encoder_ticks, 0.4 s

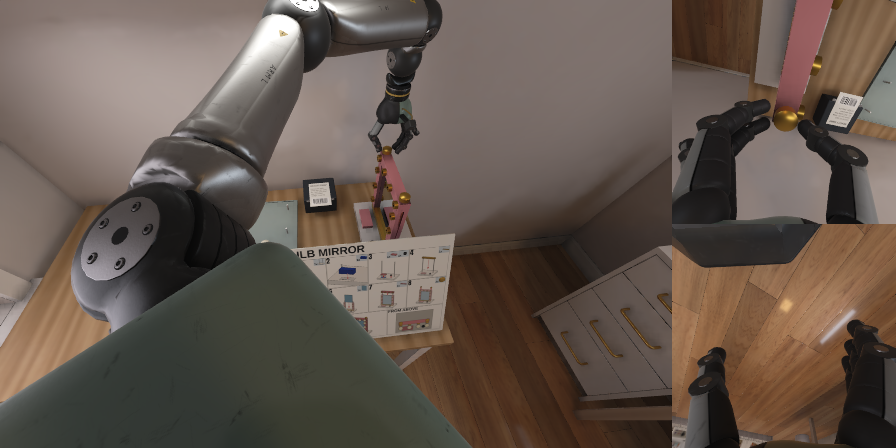R joints 10 25 -116 39 -2 -18 111, 92 -351 411, 0 -12 -99, 100 3 -1, 126, tips 0 -79 143, 23 77 145, 0 78 144, -23 78 145. L joints 108 38 -123 54 -80 24 78, 642 440 1058, 0 0 -100, -90 44 0, 32, tips 0 25 145, 23 -24 146, 0 -24 147, -23 -102 129. Torso joints 808. Base. Head 49 53. Camera 103 57 1526, 40 45 -80, 75 -66 0
2166,2336,733,2489,2030,1846,3316,126,0,-79,143,23,77,145,0,78,144,-23,78,145,3274,2480,646,2664,1136,2320,2935,32,0,25,145,23,-24,146,0,-24,147,-23,-102,129,808,0,0,2048,2601,2648

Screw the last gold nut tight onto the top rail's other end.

2167,2338,732,2494,2030,1844,3316,126,0,-80,143,23,77,145,0,78,144,-23,78,145,3274,2500,671,2692,1124,2292,3540,31,0,25,145,23,-24,146,0,-24,147,-23,-102,129,807,0,0,2048,2600,2648
